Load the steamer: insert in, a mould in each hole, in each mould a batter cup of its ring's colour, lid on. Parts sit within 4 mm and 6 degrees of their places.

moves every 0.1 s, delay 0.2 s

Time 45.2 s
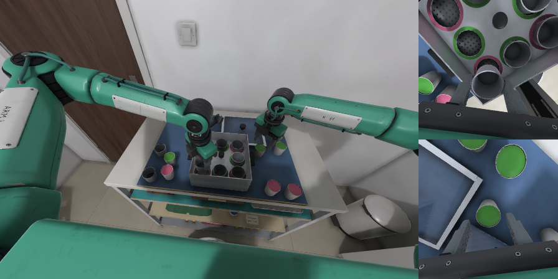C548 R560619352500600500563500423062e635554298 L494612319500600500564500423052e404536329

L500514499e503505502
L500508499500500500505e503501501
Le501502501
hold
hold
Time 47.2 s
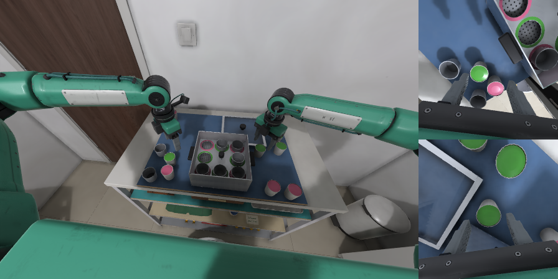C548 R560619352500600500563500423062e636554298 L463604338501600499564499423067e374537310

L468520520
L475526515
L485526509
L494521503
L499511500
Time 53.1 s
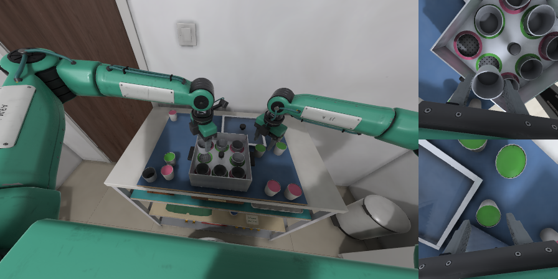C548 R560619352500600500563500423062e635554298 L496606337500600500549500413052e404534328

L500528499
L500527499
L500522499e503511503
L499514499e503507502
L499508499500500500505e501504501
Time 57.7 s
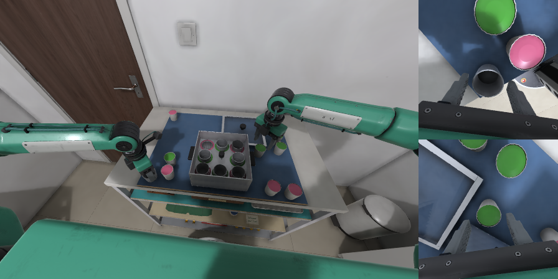C548 R560619352500600500563500423062e636554298 L440629318500600500563500423067e355551288

hold
L500499499500500500483
hold
hold
hold
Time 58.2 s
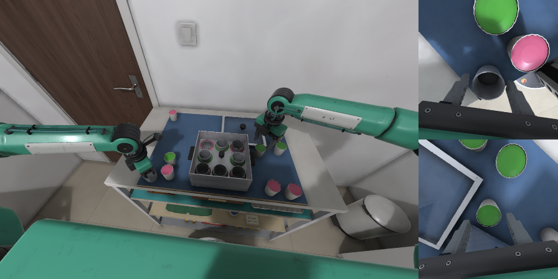C548 R560619352500600500563500423062e636554298 L440631318500600500563500423053e355551288

L501497499
L501487499
L501475499
L502463499500500500497
L504454500
L511451504e507479508
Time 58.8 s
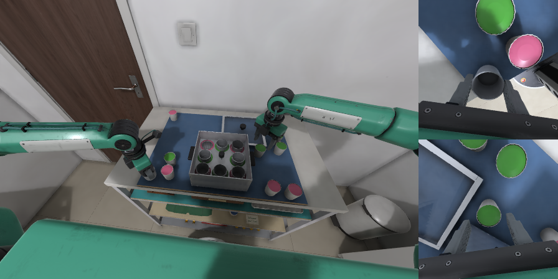C548 R560619352500600500563500423062e636554298 L440626318500600500563500423052e354550287

L518454509e513475517
L527460515
L534467518
L540476521
L542484523
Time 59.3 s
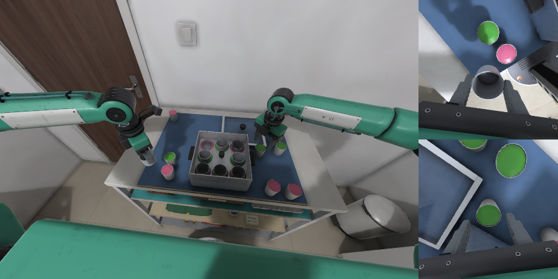C548 R560619353500600500563500423062e636554298 L447602323500600500564500423052e359539293

L544491524500500499500
L544495525e542489534
L544498525e545491532
L544500525e544495529
L544504525
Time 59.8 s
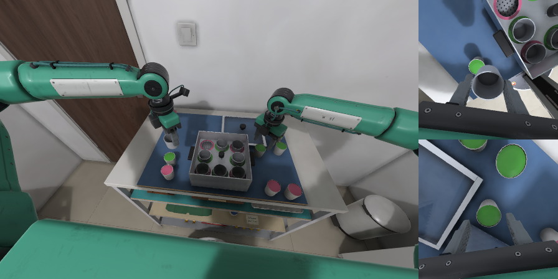C548 R560619352500600500563500423062e636554298 L469595336500600500564500423052e379531312

R500499499 L543507525
L539512522
L533516519
L522519513
L511519507e514509507
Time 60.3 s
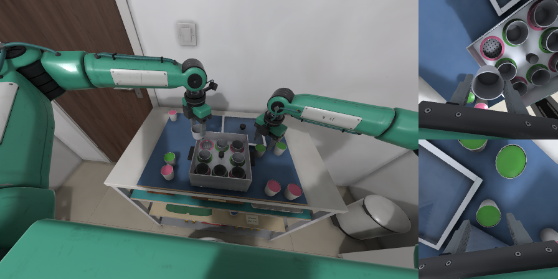C548 R560619352500600500563500423062e635554297 L491598350499600500564500423052e401531327

L503512502
hold
hold
hold
hold
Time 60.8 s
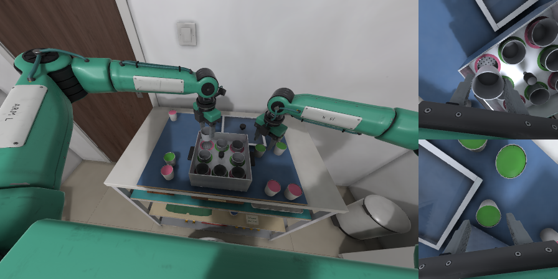C548 R560619352500600500563500423062e636554297 L498605354500600500564500423052e409534330

hold
L498499499
hold
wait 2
R499505499 L500509499
R499510499 L500519499
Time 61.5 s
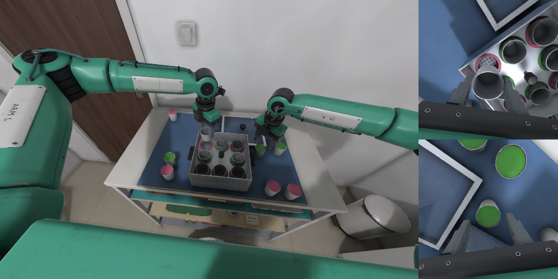C548 R560619352500600500563500423062e636554297 L498605354500600500564500423052e408534330

R499513499 L500527499
R500513499 L500529499
R500512499 L499527499e505514504
R499508499 L499522499e505510503
R499504499 L499514499
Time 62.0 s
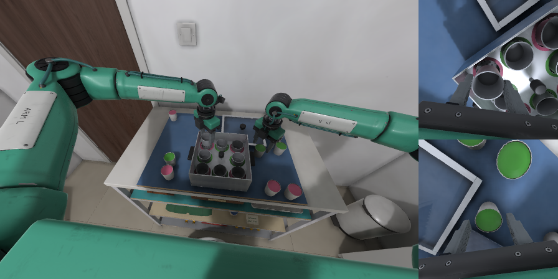C548 R560624352500600500563500423062e635557298 L498616354500600500564500423052e409540331

R499503498 L499509499
hold
L500500499
R500499499500500500482 L500500499500500500510
L500500499500500500505
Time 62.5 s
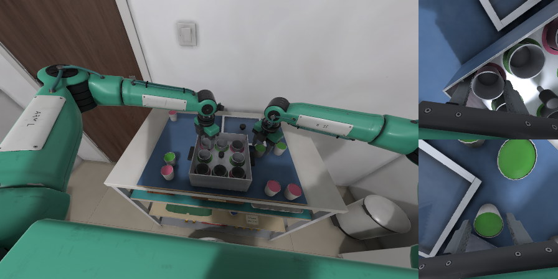C548 R559627352500600500563500423062e635558298 L498623354500600500564500423052e410543332

hold
hold
R499497500 L499496499
R499487499 L499484499
R499475499 L498470498
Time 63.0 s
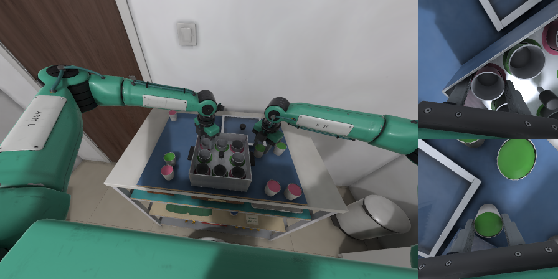C548 R560627352500600500563500423047e635558298 L498624354500600500564500423057e410544332

R500463498501499500500 L494461494
R498455497500498500500 L488460488500499500500e486478491
R492453494500497500500 L477469480
R483456489500497500500 L467480473500498500505
R473466482500497500500e489482509 L462491469500498500500
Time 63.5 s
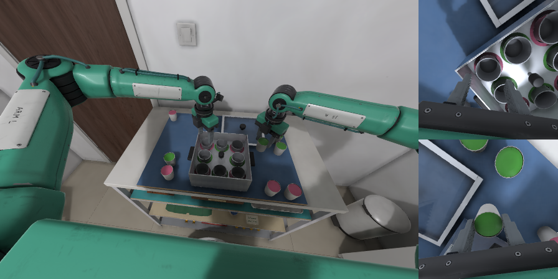C548 R559613352500600500564500423047e636552297 L495609352500600500564500423057e406536330

R465475477500497499500 L460496467500498500500
R461485474500496500500 L461500467
R459492472500496500500 L461503467499498501500
R459496472500497500500 L462508468499498501500
R459499472500497500500 L464513470500498501500e466508475
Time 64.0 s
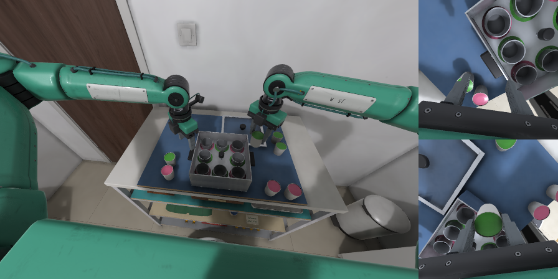C548 R545597342500600500569500428047e630544302 L477604336501600501566500425062e386534319

R459501472499497500500 L470521474500498500500e472510478
R459501472499497500500 L477526480500498500500
R462503474500497501500e469497518 L486527488
R466506476500497501500e470499516 L494522495500499501500
R476509482500497500500e477501512 L499512498
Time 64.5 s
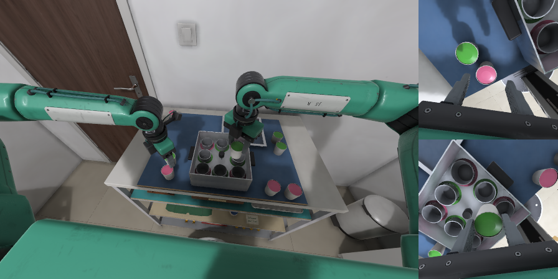C548 R523597327501600500573499432047e616542312 L460612321501600500569500428062e370539306

R485511488e486505508
R493507493500499501500 L502499498
hold
L501499499
hold
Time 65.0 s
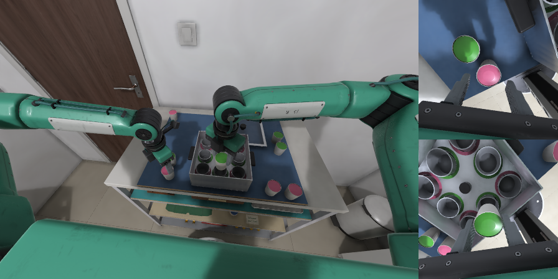C548 R511601319500600500576500435047e605542317 L458618320500600500570500428062e369542306

hold
hold
L502499499
R502499499
hold
hold
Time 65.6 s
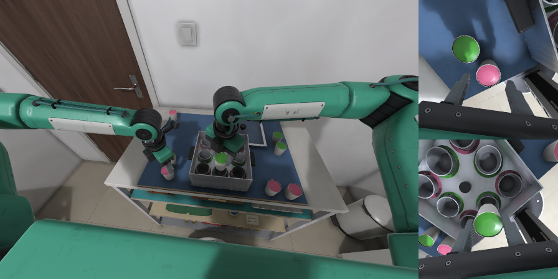C548 R511601319500600500576500435047e605542317 L459618320500600500570500428062e369542306

hold
R500508499 L501505499
R500518498 L501511499
R501525498 L500514499
R501527499 L500514499
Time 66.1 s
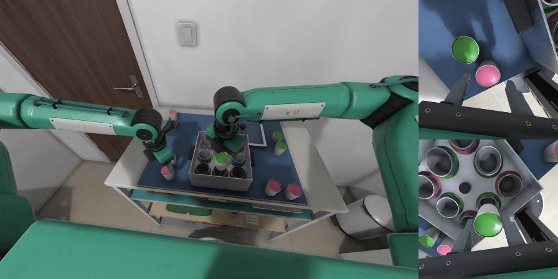C548 R512602319500600500576500435047e605543318 L459619320500600500570500428062e369542307

R501526499 L500512499
R501522499 L501509499
R500514499 L501505498
R501507499 L501502499
R501502499
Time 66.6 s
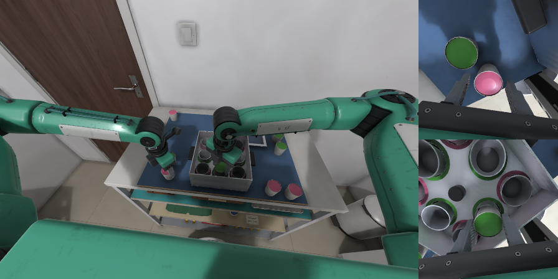C548 R512616319500600500576500435047e605551318 L459626320500600500570500428062e370546308

hold
R500499499500500500509 L501499499500500500482
hold
hold
hold
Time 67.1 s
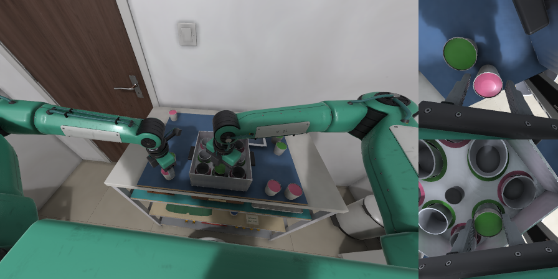C548 R512618319500600500576500435056e605553319 L459627320500600500570500428048e370546308

R501497499 L500498498
R501485499 L500488498500500500496
R504472498 L501475499
R519472493500501500500 L503462499e499481496
R535479489500502500500 L505453498500501500500e501476496
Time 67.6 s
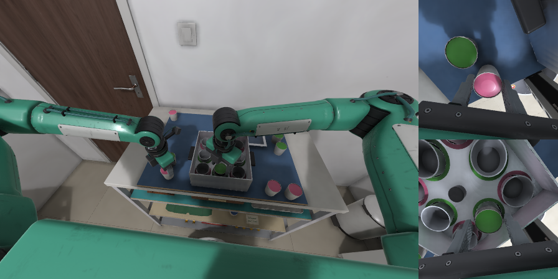C548 R512614319500600500576500435056e605551318 L458624320500600500570500428048e370546307

R547487487500503500500 L512449497500502500500e506475500
R550493486500504500506 L519451497500502500500e514474506
R551498485500505500500 L530459498500502500500
R551501486500505500500e546501460 L539469498500502500500
R551504486500504499500e545502457 L547483497499503500500
